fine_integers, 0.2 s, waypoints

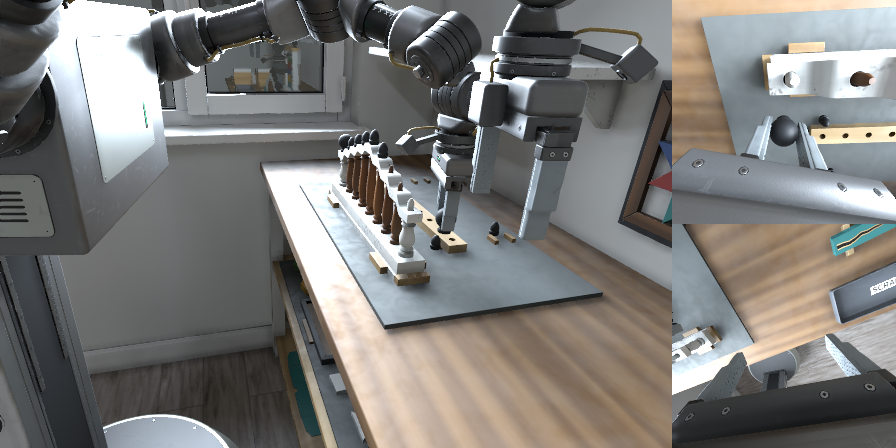R 578 -248 1034, 0 0 -100, 0 -100 0, 110. L 626 37 892, 0 0 -100, 8 100 0, 33. Base. Camera 372 -642 1187, 9 91 -41, 100 -8 3
57767,-24758,103428,-31415,3,17,11000,62593,3691,89230,1311,31373,-34,3334,0,0,0

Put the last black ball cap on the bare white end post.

57717,-24737,103466,-31416,6,1,11000,61785,3677,91502,3902,31157,-38,0,0,-1,2
